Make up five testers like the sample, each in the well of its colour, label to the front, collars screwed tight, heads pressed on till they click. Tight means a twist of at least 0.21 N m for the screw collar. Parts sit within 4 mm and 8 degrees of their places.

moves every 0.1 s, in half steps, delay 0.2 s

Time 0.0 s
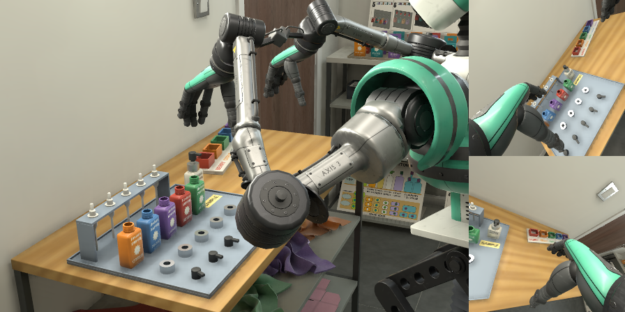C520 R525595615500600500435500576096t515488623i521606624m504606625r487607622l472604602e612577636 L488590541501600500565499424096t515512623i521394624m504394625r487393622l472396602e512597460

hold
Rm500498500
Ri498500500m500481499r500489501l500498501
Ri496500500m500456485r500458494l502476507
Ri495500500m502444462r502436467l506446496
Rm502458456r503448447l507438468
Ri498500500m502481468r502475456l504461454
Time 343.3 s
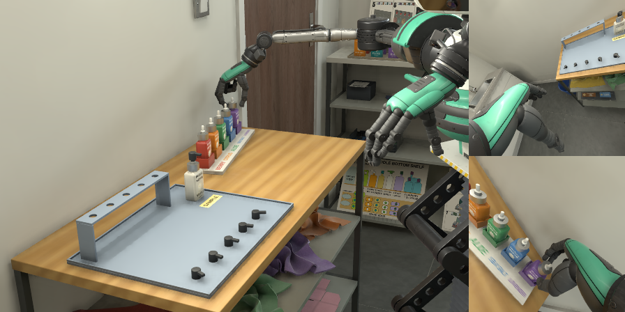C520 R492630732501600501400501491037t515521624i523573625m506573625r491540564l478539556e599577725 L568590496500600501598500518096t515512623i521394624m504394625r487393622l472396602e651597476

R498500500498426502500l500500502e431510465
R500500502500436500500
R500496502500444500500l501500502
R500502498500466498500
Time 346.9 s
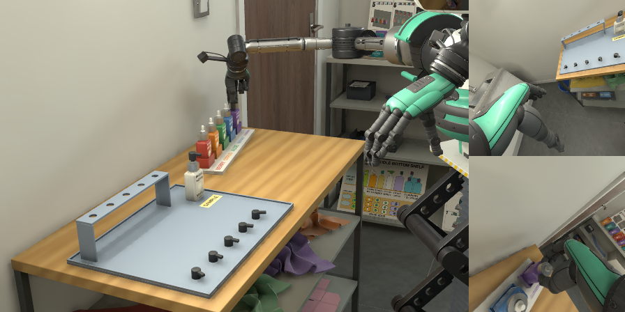C520 R491630732500600500496500600022t515528624i524565625m506566625r490543556l478542551e579582714 L568590496500600501598499518096t515512623i521394624m504394625r487393622l472396602e651597476

Rt501507498i499497499m500496498
R500500500500494500500t500503500i500499500m500498500
R500500500500476500500t500499500i500501500m500501500
R500498500500454500500t500499500i500501500m500502500
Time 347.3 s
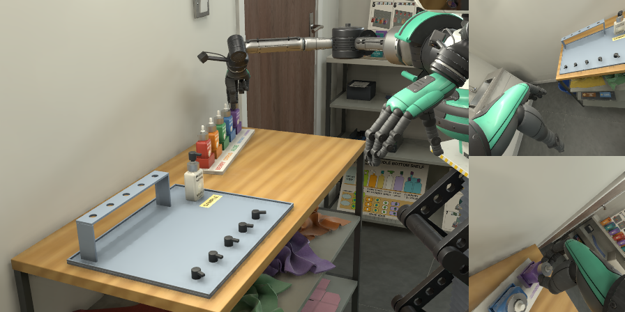C520 R491630732500600500495500600023t515527624i524565625m506566625r490543556l478542551e578582714 L568590496500600501598499518096t515512623i521394624m504394625r487393622l472396602e651597476

R502500500500430500500t500499500i500502500m500502500
R502500500500410500500t500498500i500503500m500503500
R502500500498402500500t500495500i500506500m500505500r500500501l500500501
R500500498498400500500m500505500r500498504l501498503
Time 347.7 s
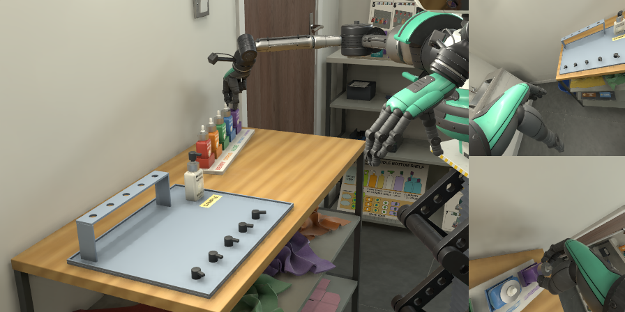C520 R491631733501600500457500590027t515525624i524567625m506568626r490543556l478542551e586580719 L568590496500600501598499518096t515512623i521394624m504394625r487393622l472396602e651597476

R500498500498402502500r500499503l501497504
R498498500498404502500r500498506l500499503
R500498502498408502500i500501500r500499505l500500502
R500498502500412502500r500500504l500500502
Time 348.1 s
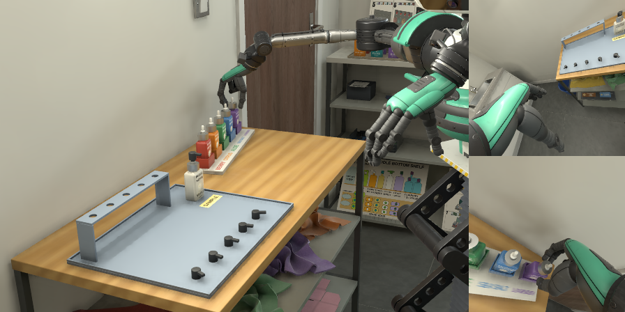C520 R492631732501600500408501539037t515521624i524572625m506573626r490541559l478540554e598577724 L568590496500600501598499518096t515512623i521394624m504394625r487393622l472396602e651597476

R498498502500412502500r500501503
R498500500498410502500r500500502l500500502
R498500500498416500500
R498498500498428500500r500499501l501500502e429512464
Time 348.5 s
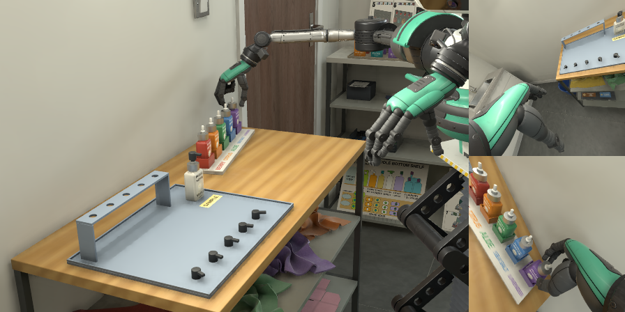C520 R491630733501600501403501475037t515520624i524573625m506573626r490541564l478540556e597578724 L568590496500600501598500518096t515512623i521394624m504394625r487393622l472396602e651597476

R498498500500438500500
R500498502500444500500r500500501
R500500498500464500500l500499501
hold
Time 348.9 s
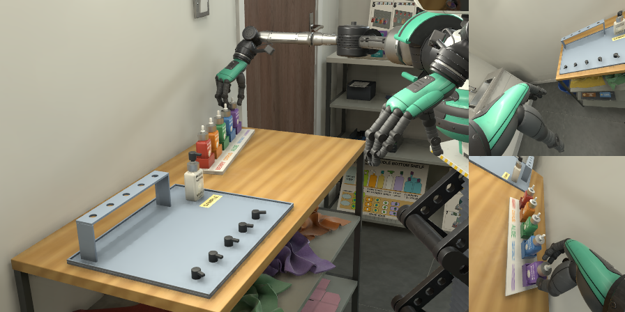C520 R491630733500600500428500431037t515520624i524573625m506573626r490540566l479540559e583581717 L568590496500600501598499518096t515512623i521394624m504394625r487393622l472396602e651597476

hold
hold
hold
R500500502t500503500i500497500m501496500
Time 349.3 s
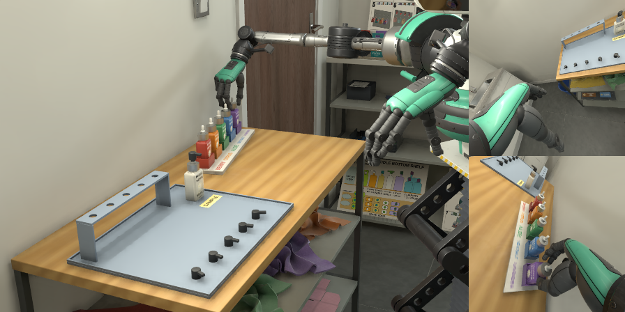C520 R491630732500600500436500423037t515520624i524573625m506573626r490540566l478539559e575581711 L568590496500600501598500518096t515512623i521394624m504394625r487393622l472396602e651597476

Rt500505500i500495500m501494500
hold
Rt499505500i500495500m500494500
Rt499504500i500495500m500494499
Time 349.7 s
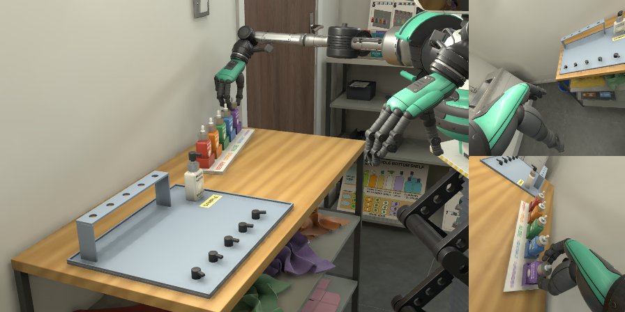C520 R491630733500600500436500423030t516524624i524570625m507569626r490540566l478539559e575581711 L568590496500600501598499518096t515512623i521394624m504394625r487393622l472396602e651597476

Rt500504500i500495500m500498499
Rt500499500i500495500
R500500502500504500500t500502500i500499500m500498500
R500500502500522500500t500507498i499498499m499495499r500500499
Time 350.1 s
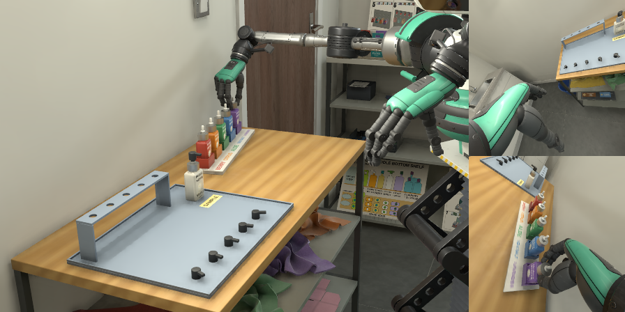C520 R491630733500600500436500423024t515526625i524565626m507566626r490540566l478539559e575581711 L568590496500600501598499518096t515512623i521394624m504394625r487393622l472396602e651597476

R502500502500544500500t501513497i499496499m499493498r500500497l501500497
R504500503500570500500t501513497i499495499
R504500501500588502500t502513497i499494498m500493497r500500497
R502500498500592502500t502513497i499493498m500492497r500500497l501501497
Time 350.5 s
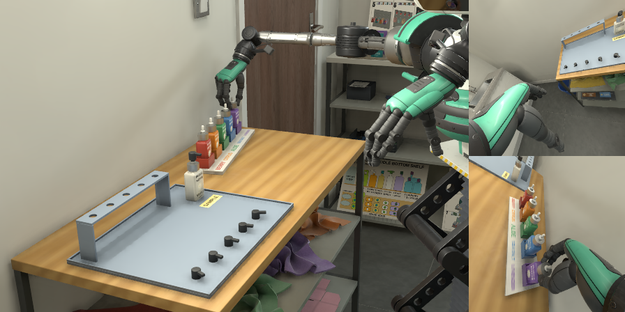C520 R491630733501600500420501439022t514527624i524564626m506566626r490540564l479539558e582581716 L568590496500600501598499518096t515512623i521394624m504394625r487393622l472396602e651597476

R502500498500590502500t502514497
R500500498500588502500t502514496m500492497r500500497
R500500500500586502500r500500497l500500498
R500500500500588500500l500500498
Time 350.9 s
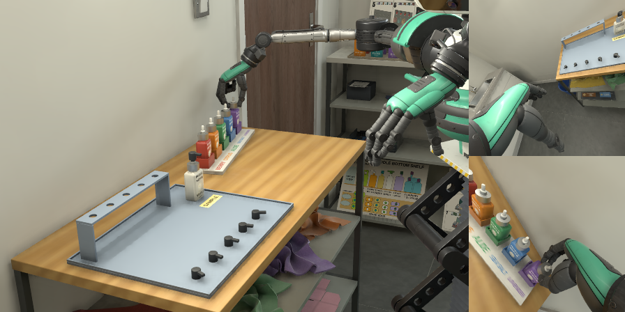C520 R491630733501600500400501501022t514528624i524564625m506565626r490540561l479540555e598578724 L568590496500600501598499518096t515512623i521394624m504394625r487393622l472396602e651597476

R500500500502594500500r500501497l500500498
R498500498502598500500
R498500500500600500500e439510476
R500500500500602500500i498493498r500501499l500501499
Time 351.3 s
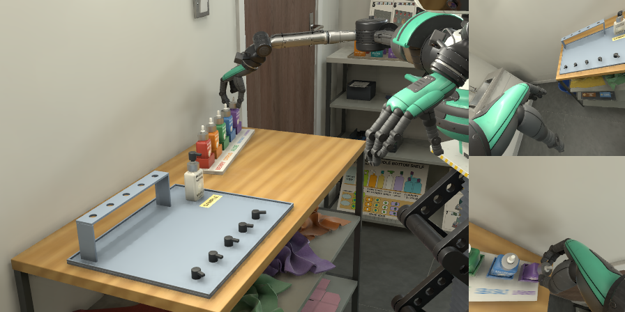C520 R492631733500600500422500563021t515528624i524564625m506565626r490541558l479540552e597578724 L568590496500600501598499518096t515512623i521394624m504394625r487393622l472396602e651597476

R500500500502602498500
R500500498500586498500
R500500498500548498500r499501499l500501499
hold
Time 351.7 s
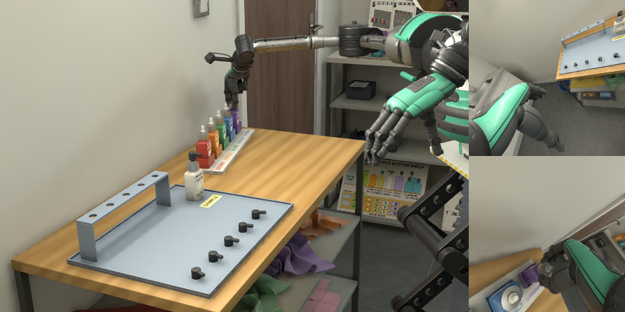C520 R491631733499600500483500599022t514528624i524564625m506565626r490542557l478541551e584580718 L568590496500600501598500518096t515512623i521394624m504394625r487393622l472396602e650597476

hold
hold
hold
Rt502512497i499494498m500493497r500501500
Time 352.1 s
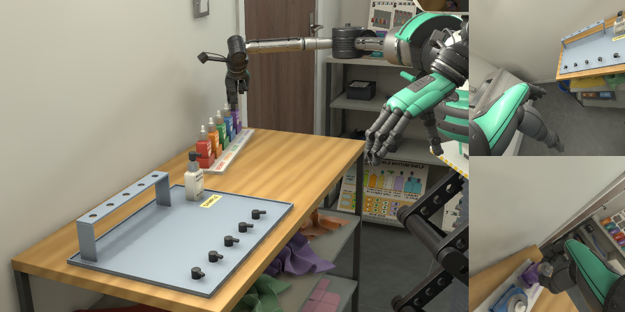C520 R491631733500600500496500600022t514528624i524564625m506565626r490542556l478542551e578581714 L568590496500600501598500518096t515512623i521394624m504394625r487393622l472396602e650597476

R502498500500494500500t501505499i500498499m500497499
R502498500500476500500t500499500i500501500m500501500r500499500
R500500500500454500500t500499500i500501500r500499500
R500500500500430500500t500498500i500502500m500502500
R502500500498410500500t499498500i500502500m500502500
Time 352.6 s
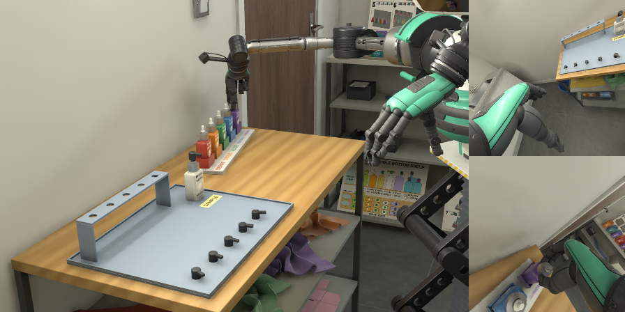C520 R491631733500600500488500599023t515527624i524565625m506566626r490543556l478542550e580581715 L568590496500600501598499518096t515512623i521394624m504394625r487393622l472396602e650597476

R502498500498402500500t499496500i500505500m500505500l500500501
R500498500500400500500t500495500i500507500m500506500r500498503l500499503
R500498500500402502500t500496500i500505500r500499506l501497504
R500498500498404502500r500499505l500499504
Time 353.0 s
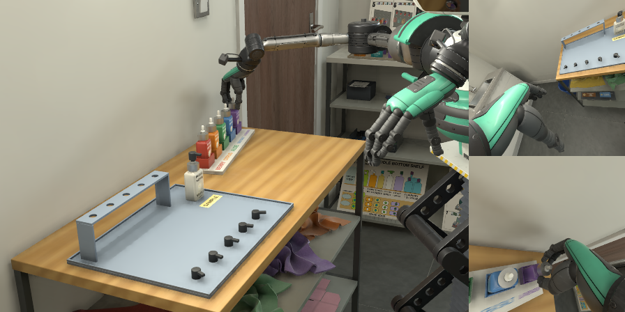C520 R491631733501600500435501576029t515524624i524568625m506569626r490542556l478542551e593579722 L568590496500600501598499518096t515512623i521394624m504394625r487393622l472396602e650597476

R500498502498408502500l500499502
R498498502498412502500r500500502l500500502
R498498502498412502500r500500502
R498498500498410502500r500500502l501500502
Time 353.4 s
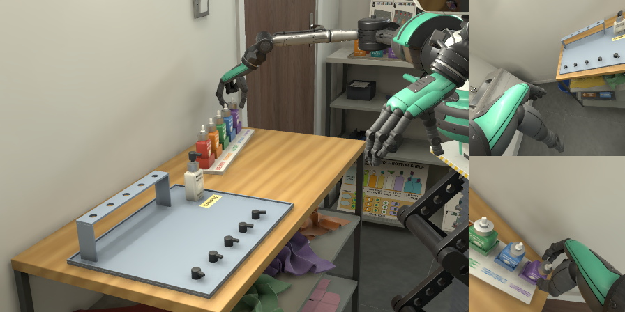C520 R491631733501600500401501515038t515520624i524573625m506573626r490540561l478540555e599577725 L568590496500600501598499518096t515512623i521394624m504394625r487393622l472396602e651597476

R498498500500416502500t500501500r500500502
R498500500500428500500r500500502l501500502e429508464
R500500500500438500500r500500502
R498498500500446500500l500500502
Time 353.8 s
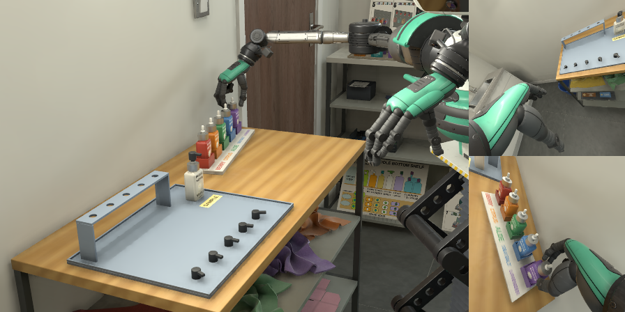C520 R491631733500600500411500454038t515520624i524573625m506573626r490540564l478539557e590580721 L568590496500600501598500518096t515512623i521394624m504394625r487393622l472396602e650597476

R500502500500464498500r500500501
R500500498
hold
hold
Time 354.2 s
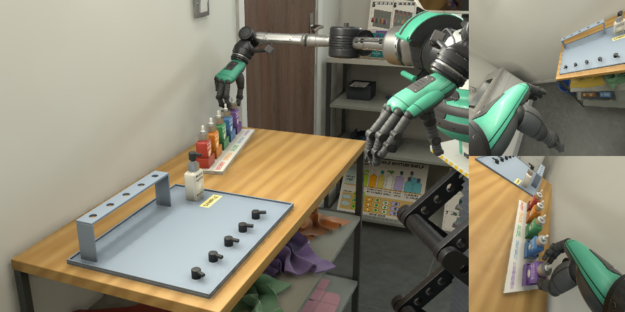C520 R491631733500600500435500424037t515521624i524573625m506573626r490540566l478539559e575581711 L568590496500600501598499518096t515512623i521394624m504394625r487393622l472396602e651597476

hold
hold
Rt500505500i500495500m500494500
R500498502
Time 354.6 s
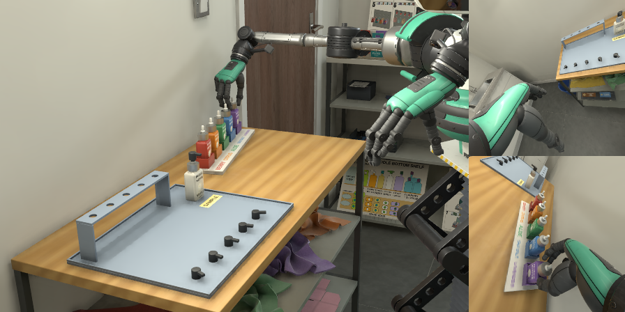C520 R491631733500600500436500423037t515521624i524573625m506573626r490540566l478539559e574581711 L568590496500600501598500518096t515512623i521394624m504394625r487393622l472396602e651597476

Rt500505500i500495500m500494500
R500498500t500504500i500495500m500494499
Rt500504500i500495500m500494499
Rt500499500i500495500m500499500
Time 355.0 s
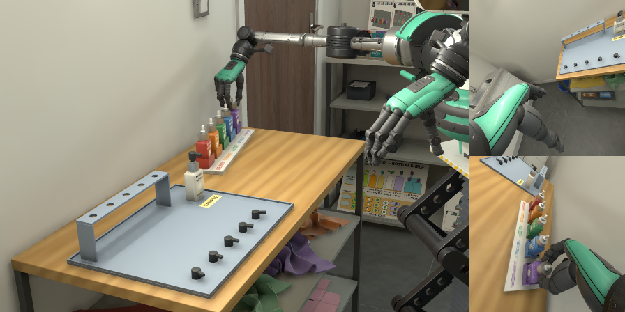C520 R491631733501600500436500423027t515525624i524568625m506568626r490540566l478539559e574581711 L568590496500600501598499518096t515512623i521394624m504394625r487393622l472396602e651597476

Rt500504499i499499499m500498499
R500500502500504500500t501510497i499497498m500496498r500500498l501500498
R500500502500522500500t501514496i499496498m500494497r500500497
R502500500500544502500t501511497m500496498l501500497
